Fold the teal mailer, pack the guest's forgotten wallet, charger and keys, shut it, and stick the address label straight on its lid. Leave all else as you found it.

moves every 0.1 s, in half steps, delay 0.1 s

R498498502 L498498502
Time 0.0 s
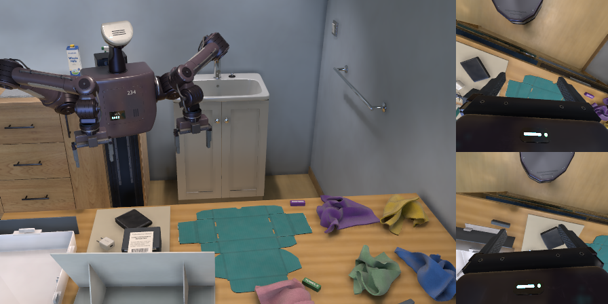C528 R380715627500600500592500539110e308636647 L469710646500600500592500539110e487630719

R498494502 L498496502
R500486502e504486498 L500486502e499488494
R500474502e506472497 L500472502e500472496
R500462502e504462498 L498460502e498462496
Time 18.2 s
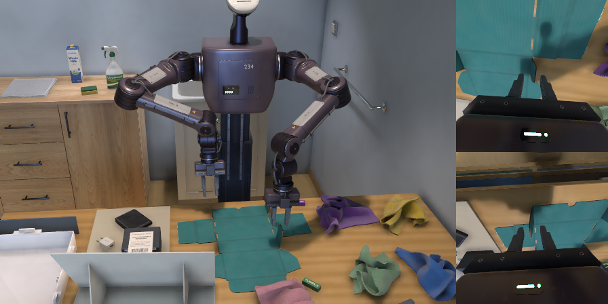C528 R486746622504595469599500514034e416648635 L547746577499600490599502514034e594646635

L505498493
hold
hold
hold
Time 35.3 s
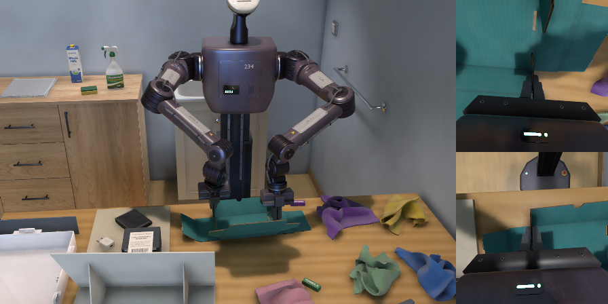C528 R488751611496593537599499515002e442647625 L545755590503597478599500515002e601656639

R501520472498500502500 L499504512465500494500
R504534463486500501500 L499506514465500494500
R506546461474500499505e498510500 L497506510467502495500
R503552468468502497500e484512504 L497508510467502495500e514534517
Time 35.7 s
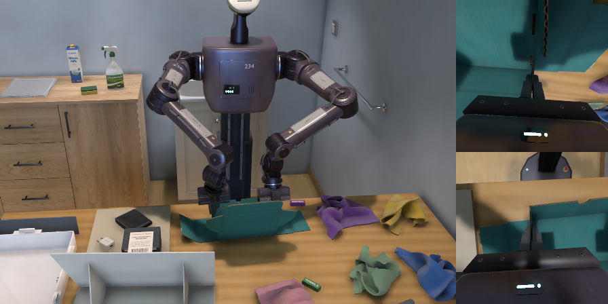C528 R489754605496594534599499515003e446649625 L544755592507588453599501515002e604657641

R502552478468500497500 L497508510467500493500e514534517
R499548488474500497500 L497510510467500493500e501526512
R498540498482500498500 L499510510467500495500e494516505
R498530502490500499500 L499510508474500497500e489502493
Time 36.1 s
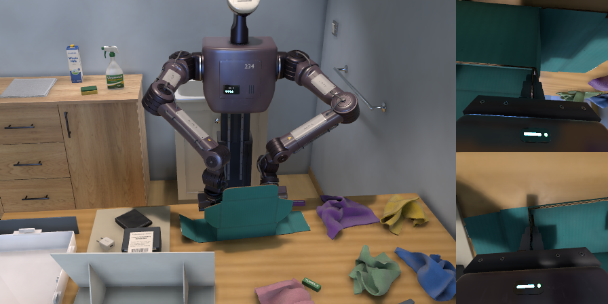C528 R489760599498599515599500515003e442649625 L544757594510571431599501515002e607664644

L498510504481500496500e481500488
R497522506498500500500 L500508502488498497500e483502490
R497520506 L500508502494500499500e491502495
L500510500
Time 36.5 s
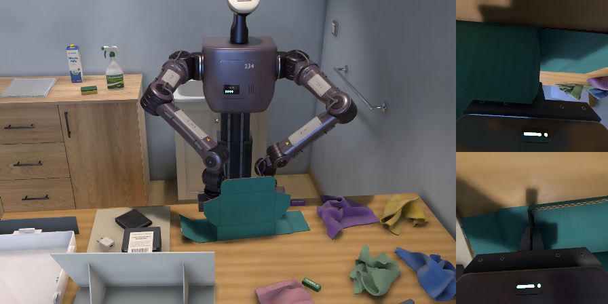C528 R489761599498599512599500515003e441650625 L544758595512560421599500515002e603663642

R497516506 L500510500
R497514506500500500505
R497510506500500500516
hold
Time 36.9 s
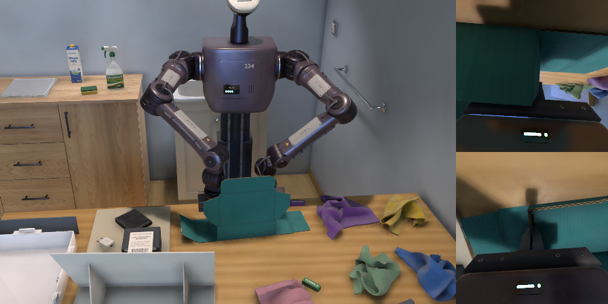C528 R489761599498599512599500515002e440650626 L544758595512559420599500515002e603664642

hold
R499508506
hold
hold
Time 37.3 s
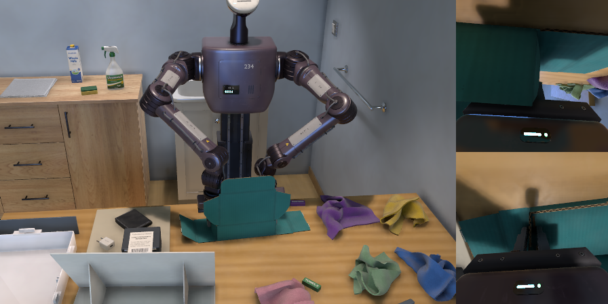C528 R489763600498599512599500515018e440651626 L544758595512559420599500515002e603663642

R502494500
R502466500500500496500
R500436500497500490500
R490422497497502488500
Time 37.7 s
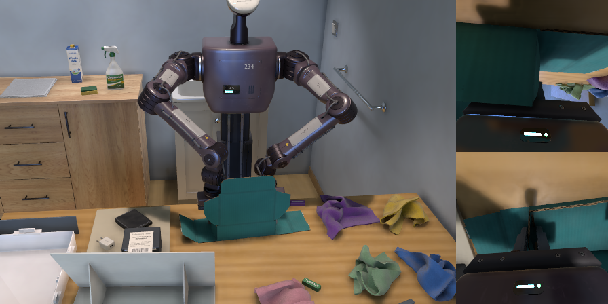C528 R489758599500599512599498515018e439649626 L544758595512559420599500515002e603663642

R473424495497502488532
R448442487497500488500e434462527
R428466482497500488500
R419484480497500486500
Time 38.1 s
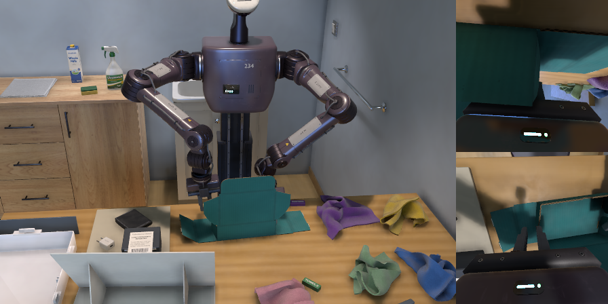C528 R481743597510599508598489514018e424640631 L544758595512559420599500515002e602663642

R419498480497500486500
R434526483497502488500
R455554489497502488500
R479560496497500490500
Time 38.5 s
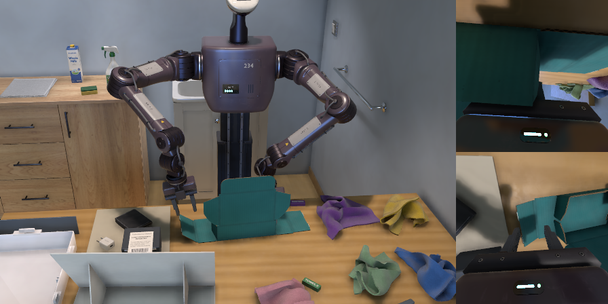C528 R465746593520598506597480514050e410641639 L544758595512559420599500515002e602663642

R496550498495500494500e502522496
R502528500
hold
R502500502500500500500
